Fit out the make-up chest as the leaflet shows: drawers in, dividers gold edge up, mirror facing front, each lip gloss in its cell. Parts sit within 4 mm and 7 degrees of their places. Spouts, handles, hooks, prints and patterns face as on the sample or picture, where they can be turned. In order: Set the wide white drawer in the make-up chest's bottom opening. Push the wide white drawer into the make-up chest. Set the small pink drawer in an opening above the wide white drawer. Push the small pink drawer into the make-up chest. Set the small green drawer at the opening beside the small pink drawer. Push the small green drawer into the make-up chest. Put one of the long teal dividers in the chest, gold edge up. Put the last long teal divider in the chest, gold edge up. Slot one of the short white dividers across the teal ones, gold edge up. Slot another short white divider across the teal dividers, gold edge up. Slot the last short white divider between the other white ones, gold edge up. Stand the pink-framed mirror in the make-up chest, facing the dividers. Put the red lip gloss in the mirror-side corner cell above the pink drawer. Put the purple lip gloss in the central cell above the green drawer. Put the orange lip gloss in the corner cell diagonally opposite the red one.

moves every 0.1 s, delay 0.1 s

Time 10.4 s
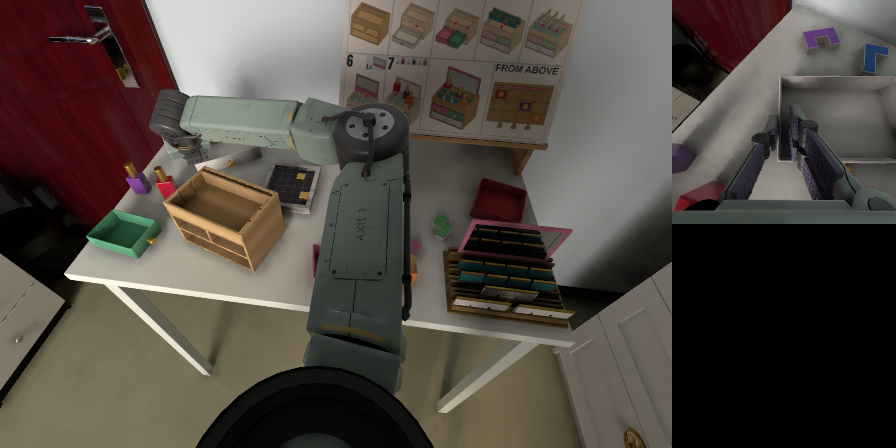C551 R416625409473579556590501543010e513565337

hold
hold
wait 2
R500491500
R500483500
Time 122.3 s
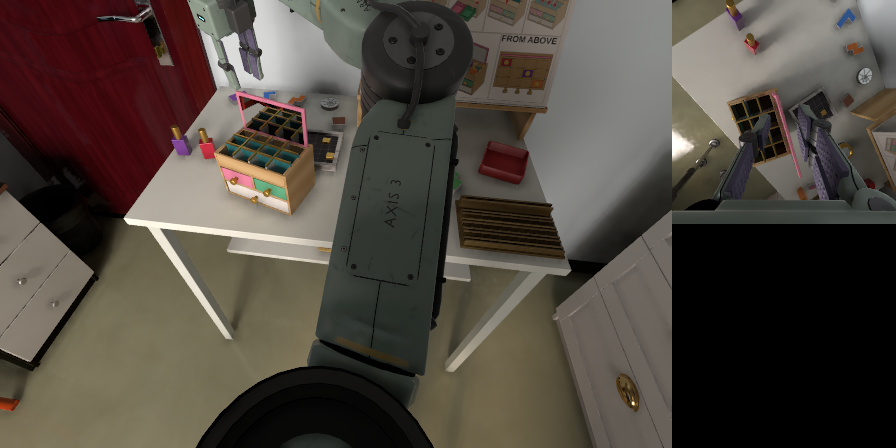C551 R457571402500597524567482572035e519536327

R478499507512514505500e497507503
R479500507512513505500e496507504
R478500506512513506500e496510505
R479502506512512507500e496509505
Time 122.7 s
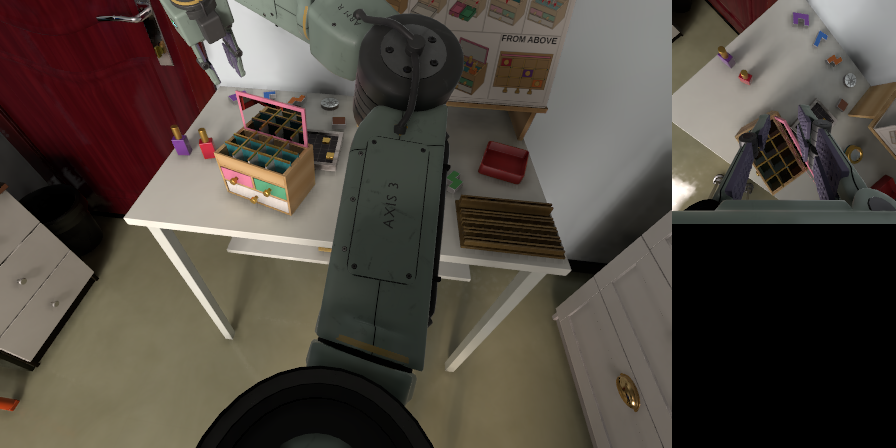C551 R449570405500592539580476555035e518539329

R479505506512512508500e496506503
R479508506512512508500e496504502
R479516506513512508500e495508504
R478524507513512508500
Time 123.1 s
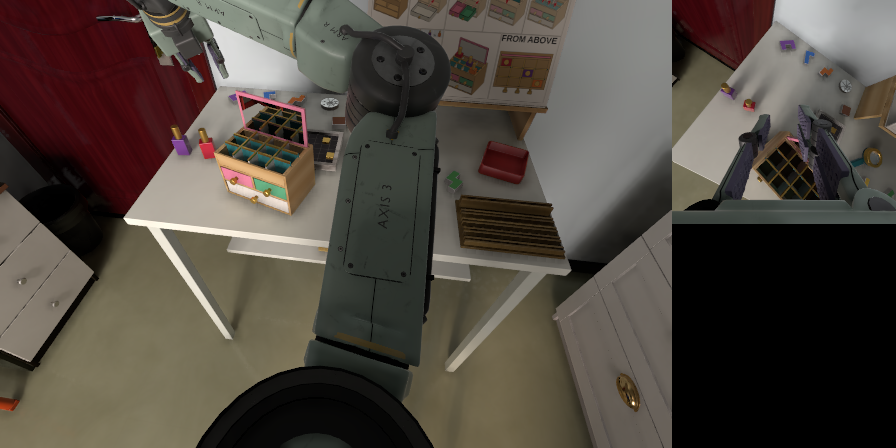C551 R440571408500584554590477536035e516542330

R479534507512511509500
R479540506512510510500
R479544505512510510500
R480542505512509510500
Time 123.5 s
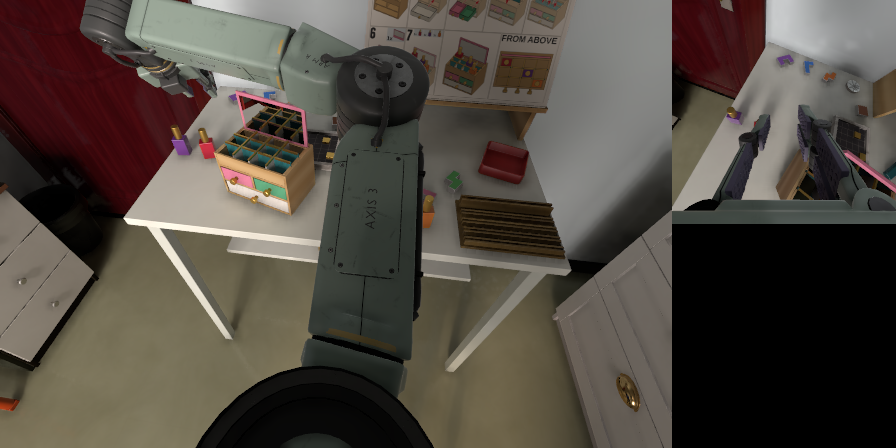C551 R430584411501571570598485515035e513549333

R483535505510507509500e488517506
R487529504508506508500e491514504
R490520502506504506500
R493515501504503504500
